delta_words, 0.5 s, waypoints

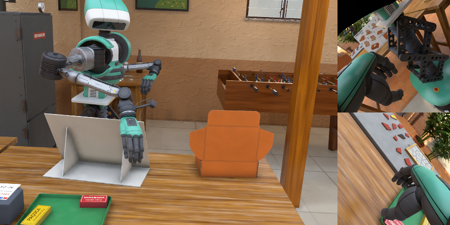R -101 493 1228, -1 100 -5, 34 -5 -94, 66, tips 15 6 125, 21 87 125, 4 88 126, -12 88 122, -27 89 109. L -135 493 2308, -11 96 -25, 37 27 89, 38, tips 15 -21 124, 21 -73 126, 4 -74 125, -13 -74 122, -27 -76 110. Base. Camera 1461, 1 26 97, 100 -4 0

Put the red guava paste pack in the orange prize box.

R left 135 down 89 near 37 tipaway 3 cw 16 tipright 1 close 1t500500500i500500500m500499500r500500500l500500500 L right 0 open 1t500500500i500501500l500500500 B500500500
